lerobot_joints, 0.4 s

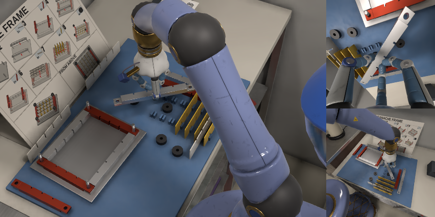R joints 14 33 -23 98 14 53 7, 466 -250 904, -2 -1 -100, 65 -76 -1, 13, tips 0 -22 146, 7 8 141, -6 9 142. Torso joints 503. Base. Camera 6 505 1912, 31 -55 -78, -88 -48 -2
{"j1.pos": 14.0, "j2.pos": 33.2, "j3.pos": -22.9, "j4.pos": 97.7, "j5.pos": 13.9, "j6.pos": 52.8, "j7.pos": 7.2, "grip.pos": 9, "thumb_x.pos": 0.0, "thumb_y.pos": -22.3, "thumb_z.pos": 146.3, "index_x.pos": 6.8, "index_y.pos": 8.4, "index_z.pos": 141.4, "middle_x.pos": -6.5, "middle_y.pos": 8.5, "middle_z.pos": 141.7, "t1.pos": 502.6, "forward.pos": 0.0, "left.pos": 0.0, "turn_left.pos": 0.0}

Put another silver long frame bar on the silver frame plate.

{"j1.pos": 4.8, "j2.pos": 27.4, "j3.pos": -14.4, "j4.pos": 105.6, "j5.pos": 7.2, "j6.pos": 50.7, "j7.pos": -5.1, "grip.pos": 0, "thumb_x.pos": 0.0, "thumb_y.pos": -6.3, "thumb_z.pos": 138.9, "index_x.pos": 1.1, "index_y.pos": 0.5, "index_z.pos": 136.3, "middle_x.pos": -1.5, "middle_y.pos": -0.5, "middle_z.pos": 136.7, "t1.pos": 502.7, "forward.pos": 0.0, "left.pos": 0.0, "turn_left.pos": 0.0}
